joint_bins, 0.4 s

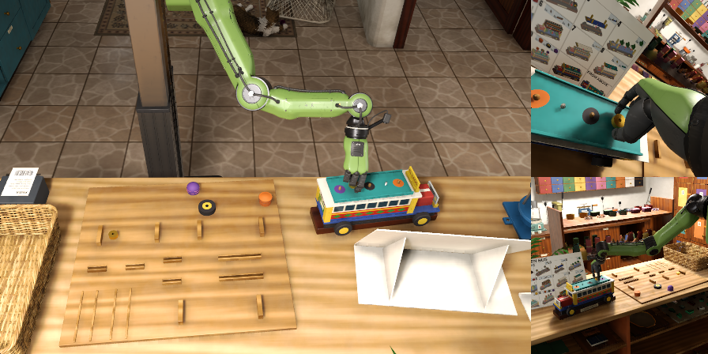R joints 24 38 70 -94 82, 480 -551 166, 0 5 -100, -14 -99 -5, 16, tips 10 26 124, 21 68 126, 6 45 65, -10 42 58. Torso joints 893. Base. Camera 105 -1492 1172, 9 69 -72, 100 -8 4

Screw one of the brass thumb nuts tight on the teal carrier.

128 128 128 128 128 0 129 138 128 128 118 127 128 128 130 128 128 129 128 128 128 128
